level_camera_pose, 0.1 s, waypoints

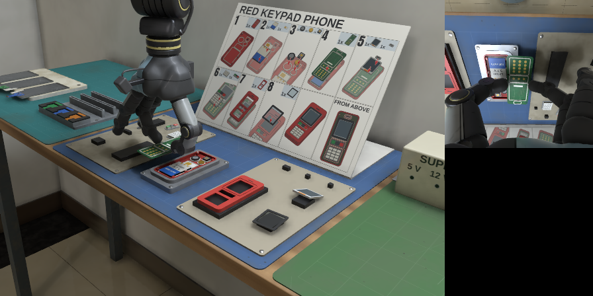R -96 355 792, 0 100 0, -71 0 71, 37, tips 0 -33 158, 30 116 164, 0 28 160, -30 115 164. Camera 398, 1 41 91, 100 -3 0
R476589448500600500429500571037t500500500i500500500m500500500r500500500

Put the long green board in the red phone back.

R481590444500600500434500575035t500501499i500501499m500498499
